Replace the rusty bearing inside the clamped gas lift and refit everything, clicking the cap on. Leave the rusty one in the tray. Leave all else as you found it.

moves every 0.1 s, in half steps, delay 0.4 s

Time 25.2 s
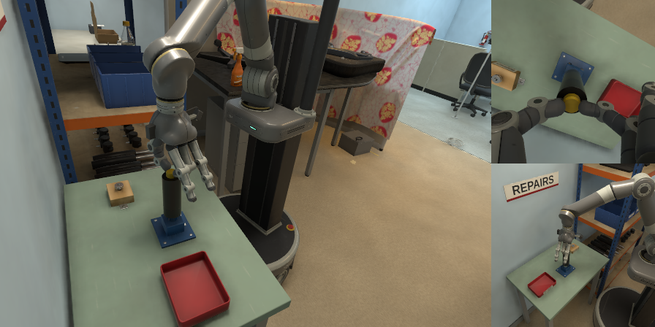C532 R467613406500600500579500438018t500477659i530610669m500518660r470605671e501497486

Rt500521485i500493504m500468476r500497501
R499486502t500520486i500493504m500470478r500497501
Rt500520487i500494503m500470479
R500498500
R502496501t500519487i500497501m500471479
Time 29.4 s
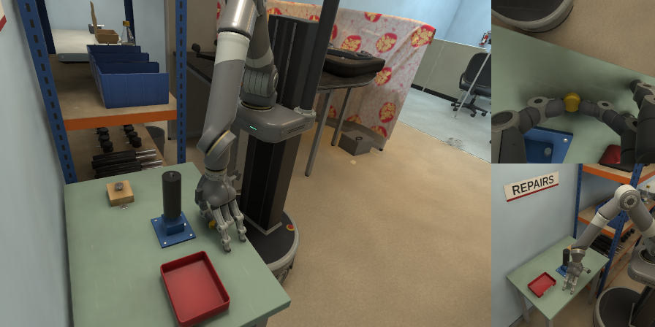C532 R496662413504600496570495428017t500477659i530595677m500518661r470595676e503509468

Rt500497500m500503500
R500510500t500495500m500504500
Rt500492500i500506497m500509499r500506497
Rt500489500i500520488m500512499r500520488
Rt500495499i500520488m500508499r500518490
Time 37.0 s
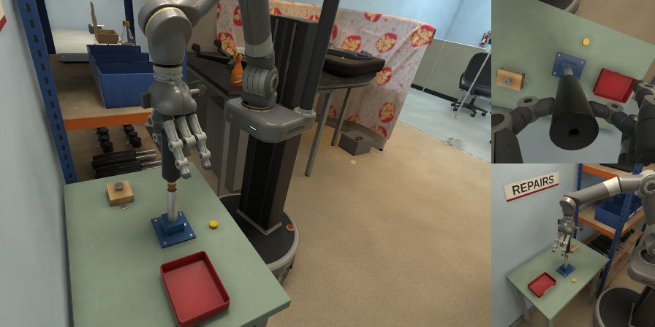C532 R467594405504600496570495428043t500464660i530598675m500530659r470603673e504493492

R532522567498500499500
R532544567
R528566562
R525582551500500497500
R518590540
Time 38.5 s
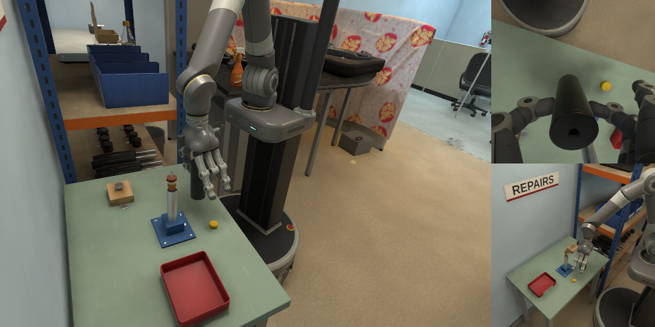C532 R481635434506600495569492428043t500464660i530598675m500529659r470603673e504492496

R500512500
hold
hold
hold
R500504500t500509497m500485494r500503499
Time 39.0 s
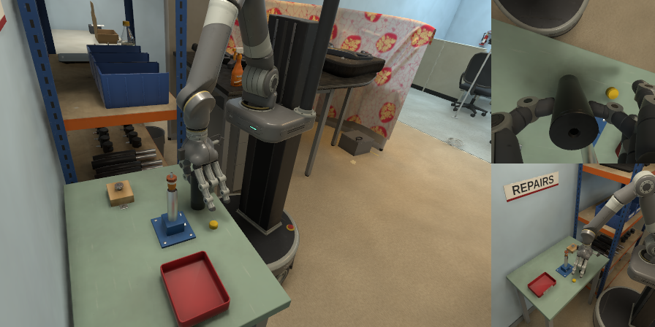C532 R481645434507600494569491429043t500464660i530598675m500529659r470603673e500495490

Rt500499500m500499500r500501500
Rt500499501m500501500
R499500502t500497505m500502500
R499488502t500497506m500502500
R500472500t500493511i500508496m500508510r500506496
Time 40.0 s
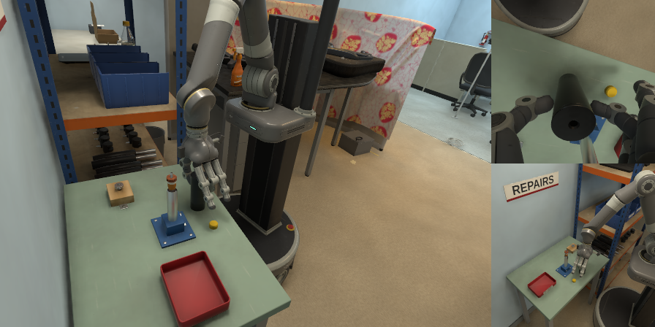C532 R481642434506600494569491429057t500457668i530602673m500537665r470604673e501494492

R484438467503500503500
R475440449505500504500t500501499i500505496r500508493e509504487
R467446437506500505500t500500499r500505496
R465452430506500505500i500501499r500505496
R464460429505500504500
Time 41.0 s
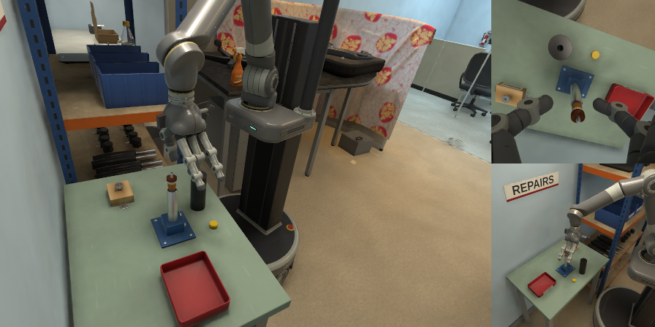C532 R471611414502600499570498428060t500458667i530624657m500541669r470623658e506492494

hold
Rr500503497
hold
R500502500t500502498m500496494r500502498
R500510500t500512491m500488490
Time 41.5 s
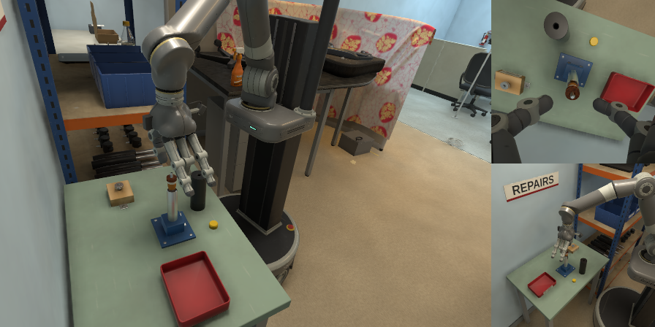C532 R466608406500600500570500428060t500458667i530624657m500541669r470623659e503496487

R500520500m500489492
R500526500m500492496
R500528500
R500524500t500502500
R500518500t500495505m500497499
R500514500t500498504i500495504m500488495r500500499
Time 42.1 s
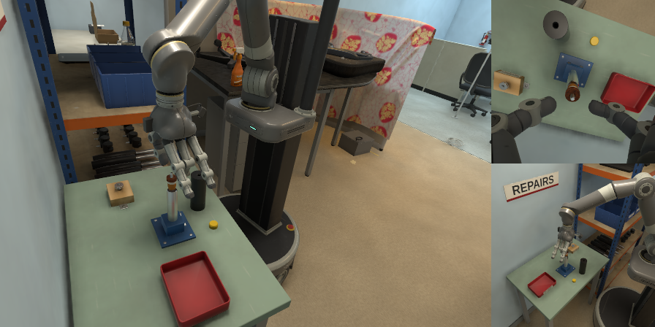C532 R466611406500600500570500428042t500466661i530624657m500531661r470622660e503496486

R500512500t500499500i500501500m500499500r500503497
Rt500504498m500502501r500505496
Rr500503497
Rm500503501r500505496
Rr500502498
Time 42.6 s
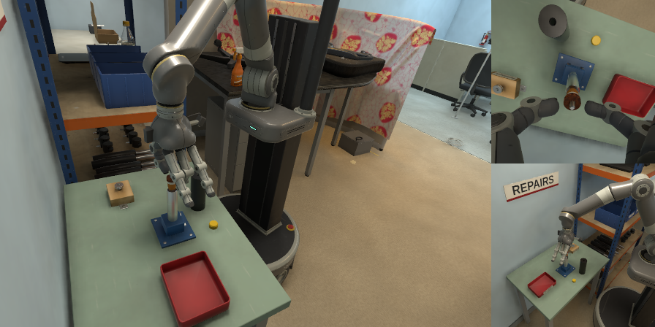C532 R466617406500600500570500428034t500467660i530624658m500525659r470621660e501498484

Rt500505499m500496500
Rt500512500m500489500
Rt500502499i500499501m500497499r500499501
Rt500501500i500501500m500498500r500501500
Rt500498499m500498499
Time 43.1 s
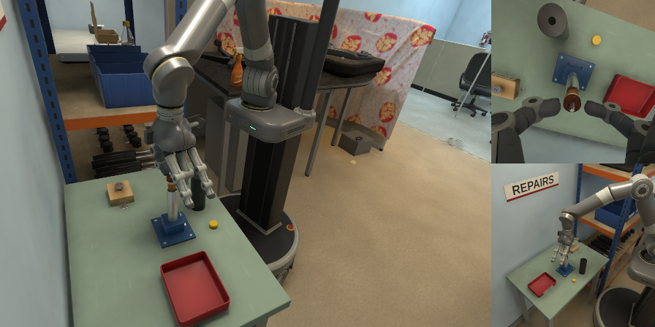C532 R466617406500600500570500428033t500470658i530625657m500526660r470624657e501498484

Rt500502499i500496503m500493498r500497503
Rt500503498i500494505r500494505
Rt500505500i500501499m500500501r500501499
Rt500501500m500499500r500503497
Rt500504499i500504496m500494498r500502498
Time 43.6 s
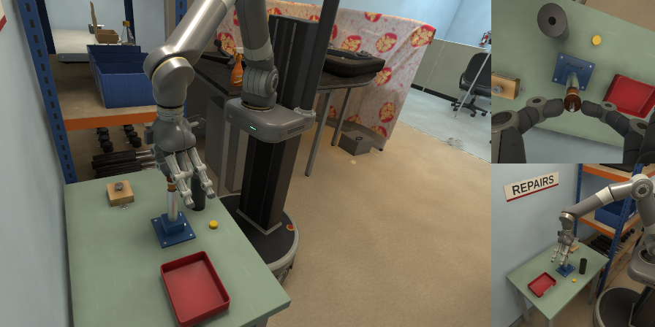C532 R466617406500600500570500428022t500475658i530626656m500521660r470625656e501498484

R500502500t500506496i500498502m500488494r500497503
Rt500507496i500493505m500487493r500493505
Rt500508496i500493505m500486493r500493506
R500500500i500493505r500492506
R500498500i500492505r500492505
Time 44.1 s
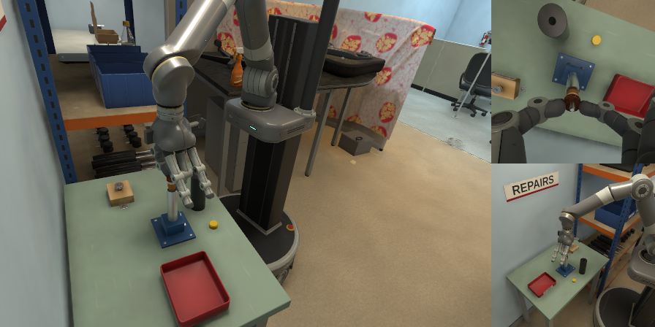C532 R466617406500600500570500428018t500477658i530621661m500518660r470621661e501498484

R500494500t500509496i500492505r500493505
R500490500i500492505m500487494r500496502
R500484500i500492504r500496502
R500478500r500499501
R500472500i500496502r500496502
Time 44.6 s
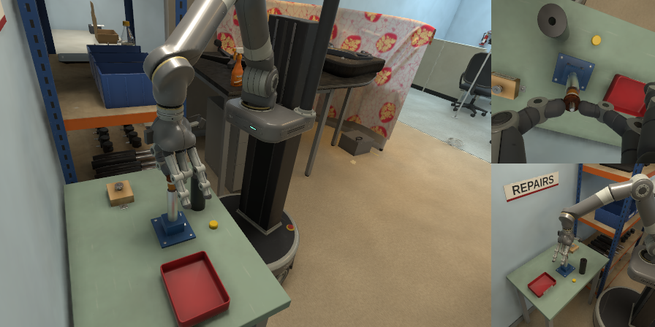C532 R466617406500600500570500428017t500477658i530610668m500517659r470610669e501498484

R503470497i500495502
R510484479i500495502r500502499
R518502458
R527522439498502499500
R532536430
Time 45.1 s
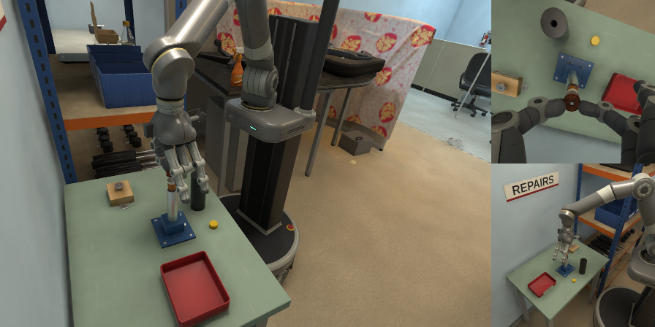C532 R466612406500600500570500428017t500477658i530599674m500518660r470606672e502497486

R535546427498502499500
R536552425497504497500
R535556427
R533558428496502499500
R533560428496504499500
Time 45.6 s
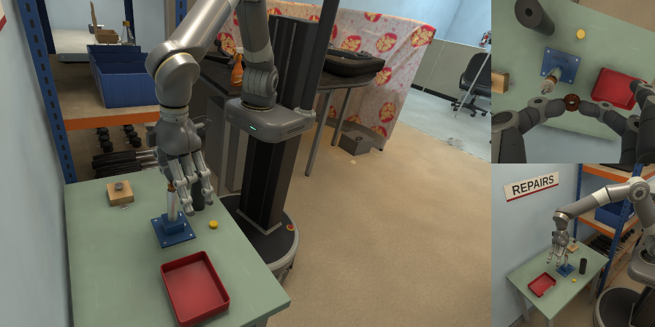C532 R472614394501600500569499428017t500477658i530595676m500518660r470606672e502502478

R532560430496504499500
R531562431496502499500
R528562434496502499500
R523556446496502499500
R520546456496502499500
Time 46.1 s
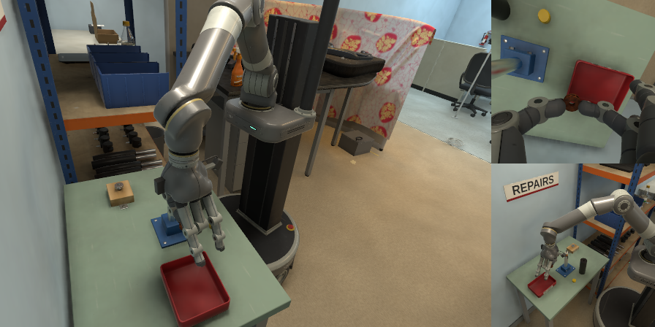C532 R482630373502600498567497425017t500477658i530595676m500518660r470606672e502517461

R513534469
R507524480
R502512491
hold
R500498500
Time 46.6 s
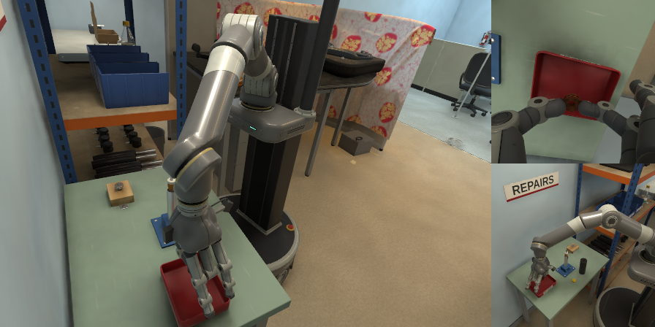C532 R489645357504600496565495424017t500477658i530595676m500518660r470606672e503534448

hold
R500502500
R500510506
R499520510
R499530507
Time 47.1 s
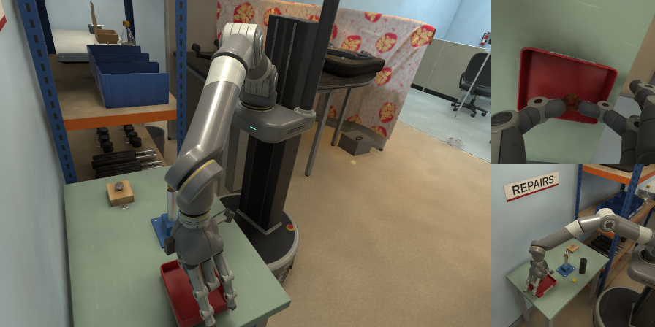C532 R490649354503600495565494424017t500477658i530595676m500518660r470606672e504538446

R500536503
R502534501
R500528500e504514493
R499522502e504512493
R500516500e500510494
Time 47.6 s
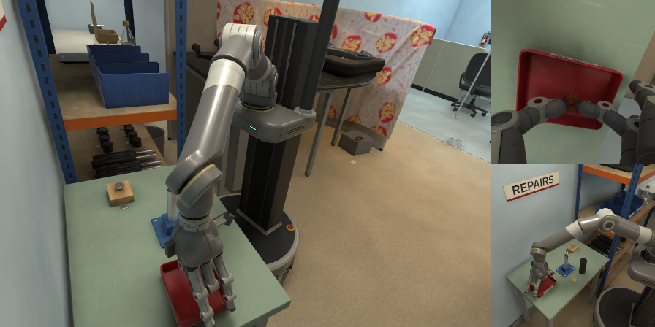C532 R490653356503600495565494424017t500477658i530595676m500518660r470606672e503539445

R500512500e498508496
R499512502e500506497
R499508502e500504497
Re498502499
hold
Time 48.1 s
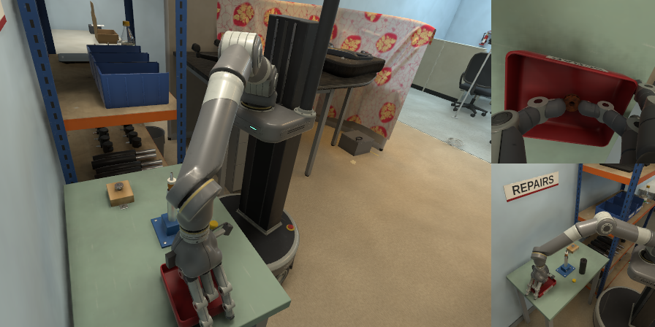C532 R490660356504600496565494424017t500477658i530595676m500518660r470606672e503542443

hold
R500504500t500506497m500489495
Rt500502499m500496498r500501500
Rt500499500m500501500
R500500500t500497500m500502500
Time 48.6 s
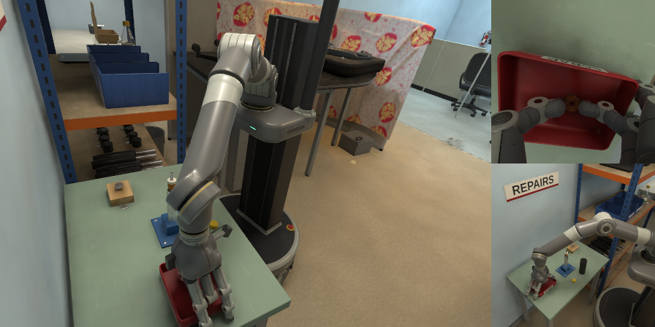C532 R490662356504600495565494424017t500477658i530595676m500518660r470606672e503543443

R502486501t500496500m500504500r500500501
R500470500t500495500m500505500r500498502
R500450500t500495500i500514493m500508500r500508494
R497440503i500520489m500506500r500512491
R490434512i500522486r500510493
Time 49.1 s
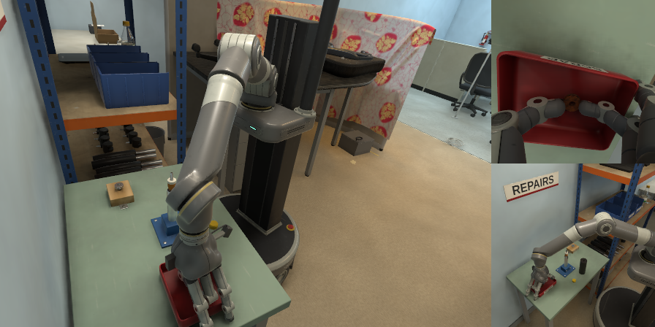C532 R490661356504600495565494424020t500476658i530595676m500519660r470606671e503543443

R479432524t500499500i500516489r500512491
R467428538i500511491r500509493
R455424549503498500500i500507494
R449426556r500504496
R448432560i500505496r500502498
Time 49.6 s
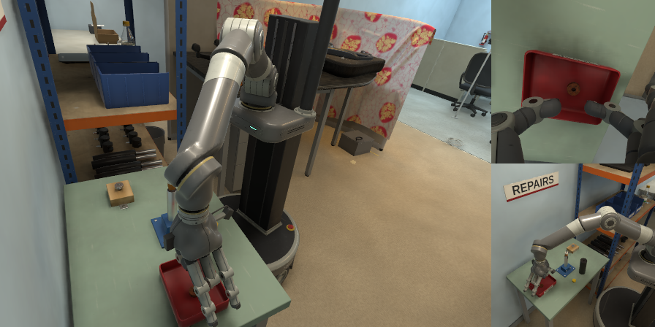C532 R489647357503600495565494424033t500471658i530615665m500527660r470616664e503535447

R446438562
R443440562503498500500
R441444565504498501500i500501499
R438448568
R438454571502498501500e496464547
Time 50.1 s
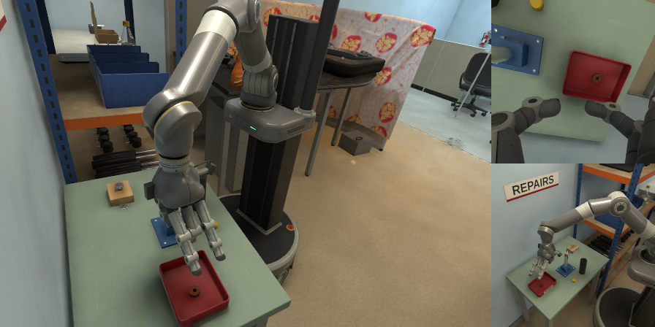C532 R476627372503600495565494425033t500470658i530622659m500527660r470624657e499518460

R436460574502498501500e496468544
R436466574
R431472573504498501500
R432480576
R432490576
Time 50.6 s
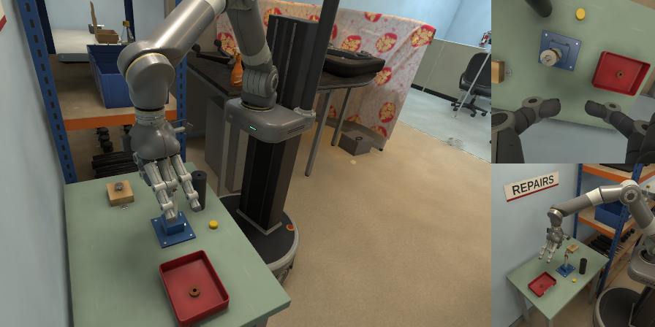C532 R459613391502600496567496426033t500470658i530625657m500527660r470624657e496506474

R432504579502498501500
R432516576
R437534572503500503500
R441548568
R446564559502498501500
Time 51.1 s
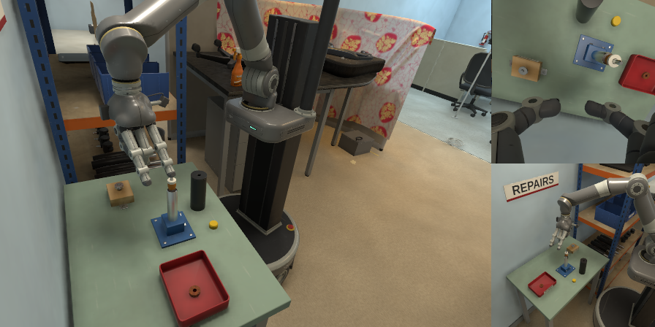C532 R441607412502600498568497427033t500470658i530625657m500527660r470624657e493500486

R453576552
R462584544502498501500
R470586535
R479578524
R484566518
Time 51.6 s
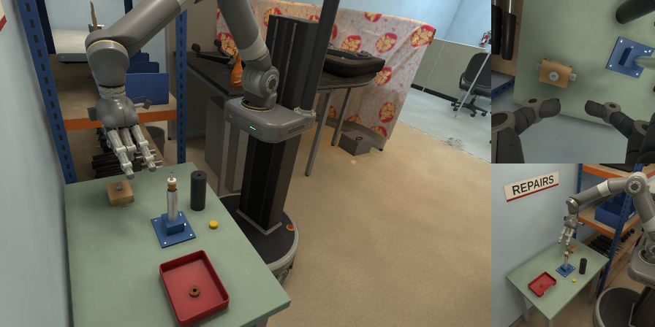C532 R424620430501600499569499428033t500470658i530625657m500527660r470624657e485501491

R491550511
R495534506
R499518504
hold
hold
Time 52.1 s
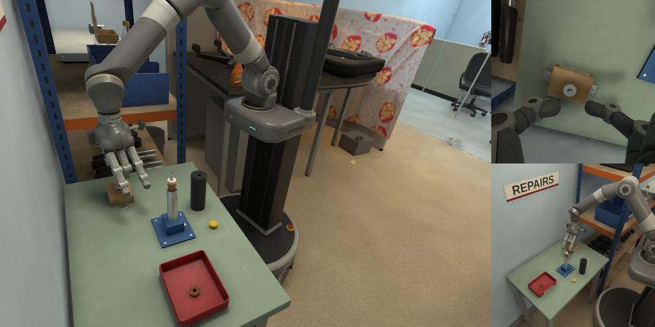C532 R417641438501600500570499428033t500470658i530625657m500527660r470624657e475508488

hold
R497514497
R495526496
R497532497
R498528499
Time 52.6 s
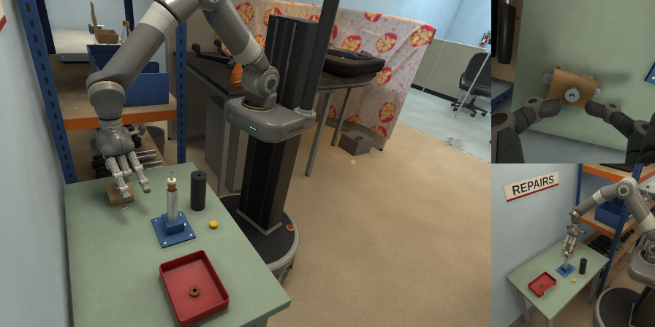C532 R417645438500600500570500428033t500470658i530625657m500527660r470624657e473510487

R500524500
R500518500
hold
R502502501
hold
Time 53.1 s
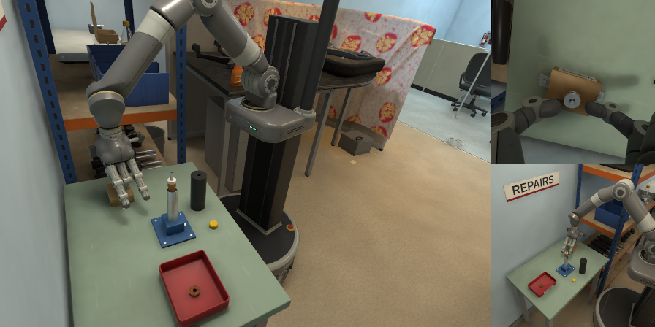C532 R416651438500600500570500428033t500470658i530625657m500527660r470624657e470514485

hold
Rt500504500m500496500
Rt500512500m500488500
Rt500505500m500495500
Rt500502499i500498502m500497498r500498501
Rt500501498i500496504m500497497r500494505
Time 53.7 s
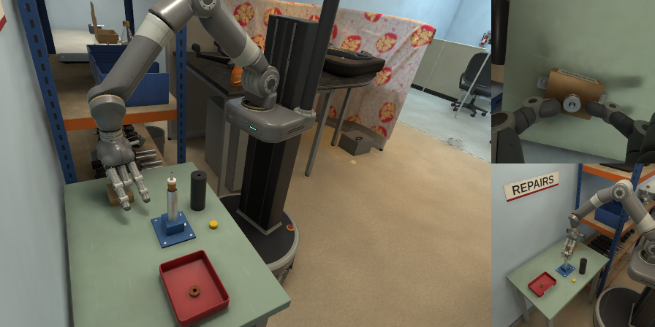C532 R416653438500600500570500428033t500470658i530625657m500527660r470624657e469515485

Rt500502499i500495504r500493506
Ri500495504m500496499
R500498500t500503499i500495504m500495499r500493505
R500496500t500504499i500493505r500493505
R500494500t500505498i500493505m500494498r500493505
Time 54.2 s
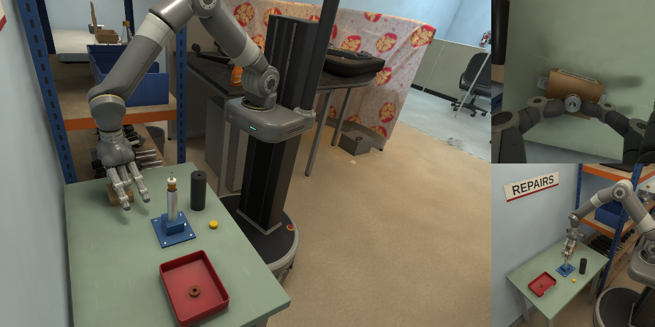C532 R416653438500600500570500428020t500477657i530623658m500520659r470622659e469515485

R500490500t500506498i500493505m500493497r500493505
R500484500t500506497i500493505m500491496r500493504
R500478500t500507497i500493504m500490496
R500470500i500495503m500489495r500495503e516486500
R500464500t500508496i500495503m500488494r500495503e519482503
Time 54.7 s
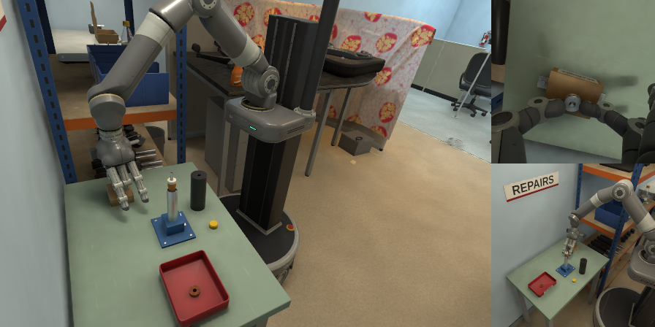C532 R416652438500600500570500428018t500478658i530614666m500518659r470612667e470515485

R505454497t500509496i500494503m500487494r500494503
R511444494i500494503m500486493r500494503
R519428487i500495503r500495502
R526416483i500495502r500496502
R532412478
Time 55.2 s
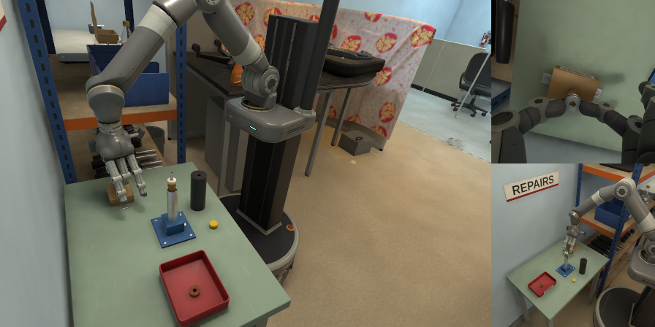C532 R417646438500600500570500428017t500478658i530605671m500518660r470603672e473511486

R541414474
R550420467i500498501r500498501
R558426463
R566438457
R572448454
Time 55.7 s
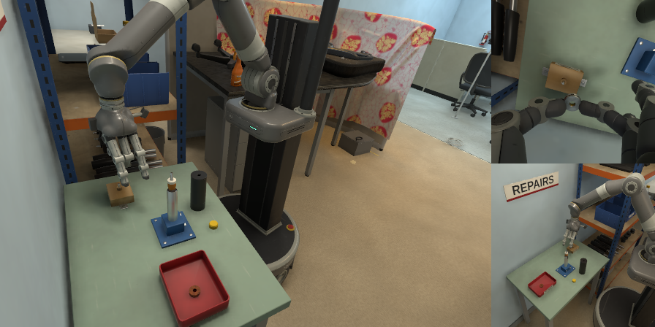C532 R422625434500600499570500428017t500478658i530596675m500518660r470596675e483502491

R577462451
R581474449
R583488447
R579502449
R568516456
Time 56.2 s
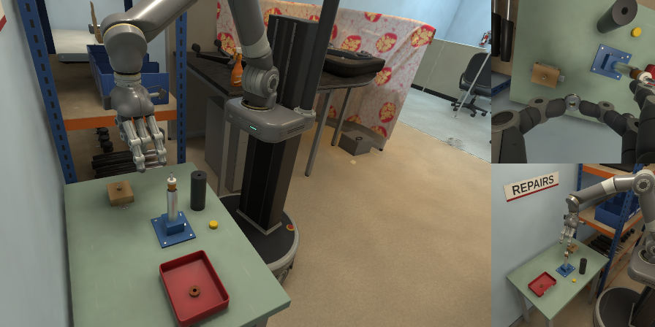C532 R439606423500600499570500428017t500478658i530595676m500518660r470595676e495495494

R554524465
R537524476
R523520486
R510512495
hold
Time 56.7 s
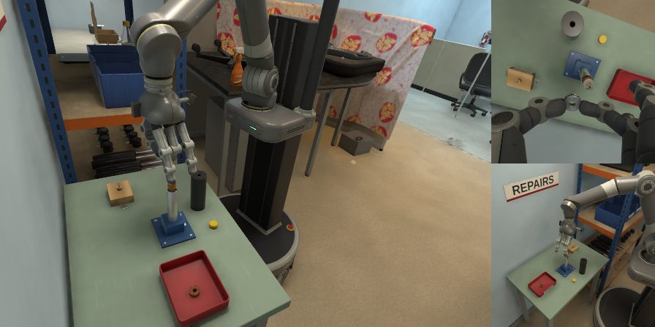C532 R461604410500600500570500428017t500478658i530594676m500518660r470595676e501495490

hold
R500498500
R500500500
R500508500
R500518503
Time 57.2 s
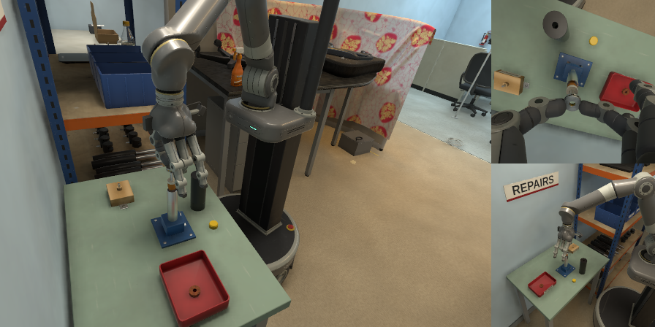C532 R466609406500600500570500428017t500478658i530594676m500518660r470595676e502496487

R500522500
R500520500
R500518500
R500518500
R500516500
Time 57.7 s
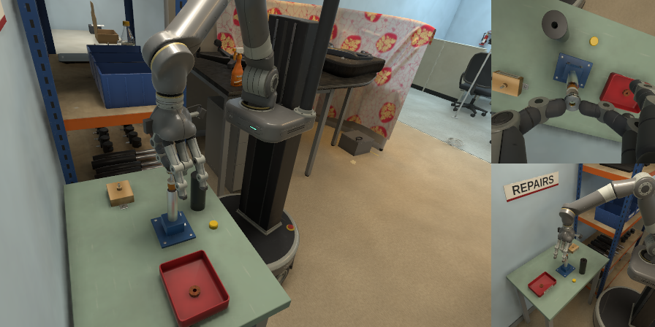C532 R467611406500600500570500428017t500478658i530594676m500518660r470595676e501496487

R500514500
R500508500
hold
hold
R500502500t500505498m500493497
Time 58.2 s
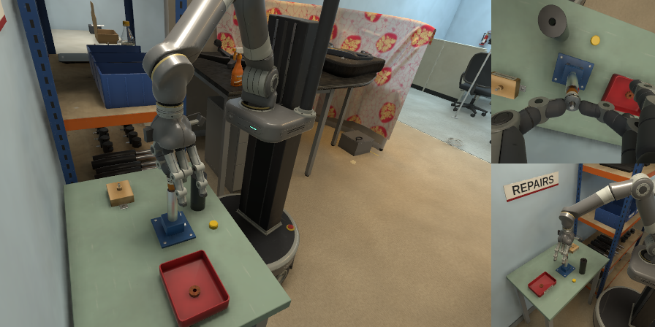C532 R466616406500600500570500428017t500478658i530594676m500518660r470595676e500498485

Rt500500501m500499500
Rt500498500m500501500
R499498502t500497500m500503500
R499486502t500495500m500505500
R500474500t500492500i500509496m500509500r500509496
R503470503t500486502i500519490m500516503r500519490
R503476508t500485508i500520489m500519511r500520489
R509492521t500487509i500515490r500515490
R517508536i500509493r500509493
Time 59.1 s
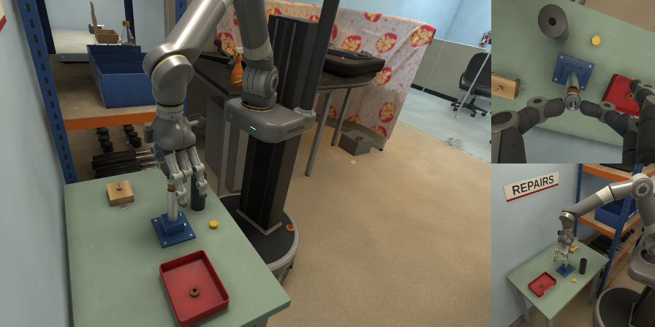C532 R466616406500600500570500428022t500475659i530594676m500521660r470595676e500498485

R526522549498500499500i500505496
R533530560497500497500i500506495r500506495
R533536569497500497500
R533538571498500496500i500505496r500505496
R531532564498500496500i500505496r500505496
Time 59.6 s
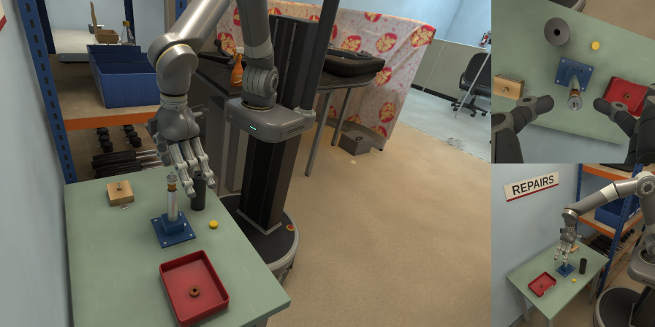C532 R469612411500600500570500428060t500458667i530615665m500542670r470615665e503494490

R528526553i500505496r500505496
R521516540i500503497r500504496
R515508526t500499500
R505504512
R502502504
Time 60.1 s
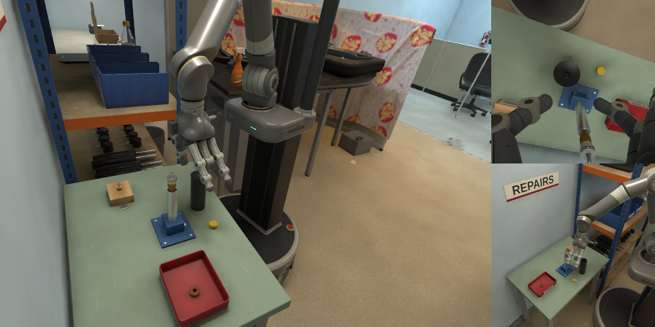C532 R478621428503600497570496428062t500457669i530621660m500542671r470621661e507489500

hold
hold
R498512499
R498528499
R500544497
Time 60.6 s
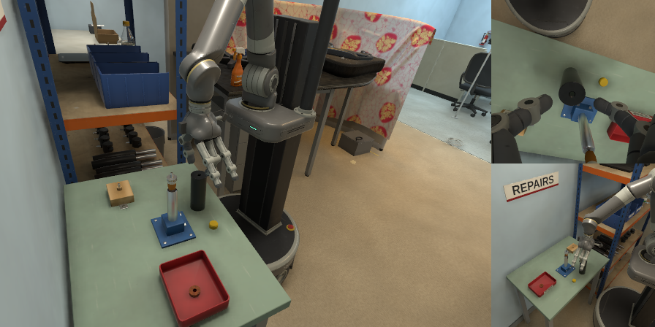C532 R481624435503600497570495428062t500456668i530624657m500542671r470624657e509488503

R500552497
R500554500e486518464
R500552500e488518465
R502542501e485514474
R500530503e489510482
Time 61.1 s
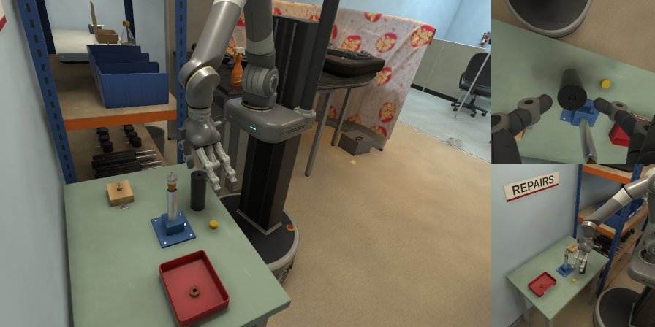C532 R481630434503600497570496428063t500456668i530624657m500542671r470625657e506490499

R499520502e492508488
R500516500e495506490
Re497502495
R500502500
hold
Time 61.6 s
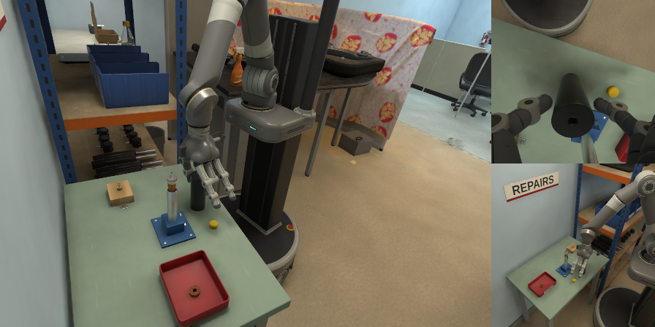C532 R481642434503600497570496428063t500456668i530624657m500542671r470624657e502494491

hold
Rt500502498m500496494
Rt500510491m500488489
Rt500512490m500488490
Rm500490495
Rt500505499m500499500
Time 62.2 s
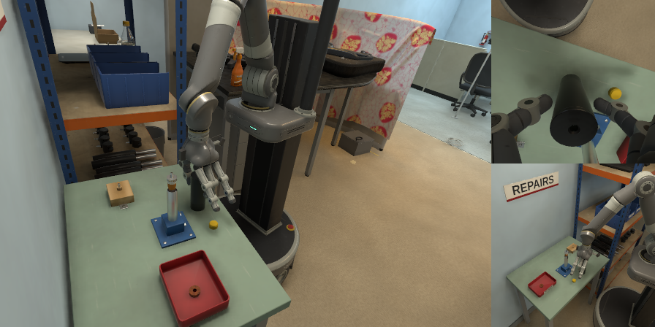C532 R481644434503600497570496428063t500456668i530624657m500542671r470624657e501495489

Rt500504504i500495505m500488496r500495505
Rt500511502i500493506m500477490r500493506
Rt500514501i500493506m500473488r500493506
Rt500516497i500492506m500472485r500492506
R500496500498500499500t500520488i500492506r500492506
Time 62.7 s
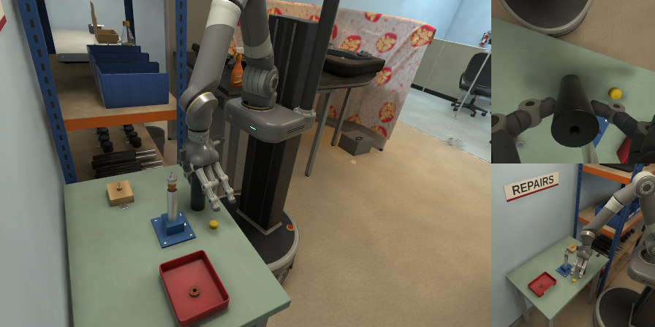C532 R481645434503600497570496428045t500465660i530624657m500533662r470624657e501495489

R501490498t500520485i500492506r500492506
R500478500t500520484i500492505m500475487r500492505
R500464500t500519487i500492505r500492505
R500448500i500493504m500474487r500492505
R498436499t500518491i500493504r500492504
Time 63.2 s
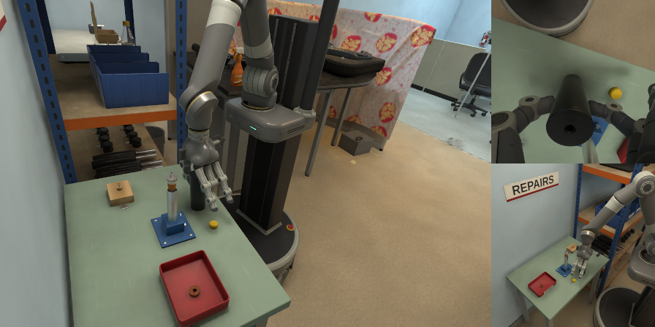C532 R481644434503600497570495428042t500463664i530613666m500529660r470613666e502495490

R497424495
R495414490
R492406485i500497501r500495502
R489404480
R484406470498500499500i500497501
